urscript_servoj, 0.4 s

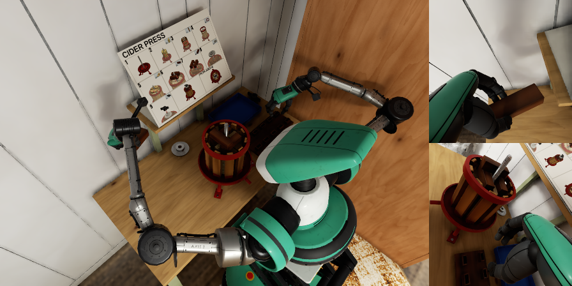R joints 74 112 -42 127 134 -63 -37, 386 -304 296, 6 6 -100, 59 80 9, 39, tips 15 19 125, 24 73 125, 6 74 126, -10 41 66, -22 39 60. L joints 124 53 -76 82 81 -90 54, 620 274 406, -1 -26 -96, -94 -34 10, 27, tips 15 -25 124, 24 -67 125, 6 -68 125, -10 -42 56, -22 -42 51. Torso joints 152. Base. Camera -4 471 1168, 43 -42 -80, -71 -70 -1
servoj([1.2866, 1.9600, -0.7318, 2.2181, 2.3359, -1.0937, -0.6429]) # right
rq_move(151) # right
set_thumb([0.015, 0.019, 0.125]) # right
set_index([0.024, 0.073, 0.125]) # right
set_middle([0.006, 0.074, 0.126]) # right
set_ring([-0.010, 0.041, 0.066]) # right
set_little([-0.022, 0.039, 0.060]) # right
servoj([2.1612, 0.9163, -1.3343, 1.4340, 1.4222, -1.5789, 0.9400]) # left
rq_move(183) # left
set_thumb([0.015, -0.025, 0.124]) # left
set_index([0.024, -0.067, 0.125]) # left
set_middle([0.006, -0.068, 0.125]) # left
set_ring([-0.010, -0.042, 0.056]) # left
set_little([-0.022, -0.042, 0.051]) # left
set_torso([0.152])
set_base([0.000, 0.000, 0.0000])

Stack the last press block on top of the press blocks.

rq_move(150) # right
set_index([0.024, 0.074, 0.126]) # right
servoj([2.1989, 0.8034, -1.2481, 1.3577, 1.5674, -1.6319, 0.7166]) # left
rq_move(221) # left
set_thumb([0.017, -0.043, 0.119]) # left
set_index([0.023, -0.057, 0.122]) # left
set_middle([0.006, -0.061, 0.122]) # left
set_little([-0.021, -0.041, 0.051]) # left
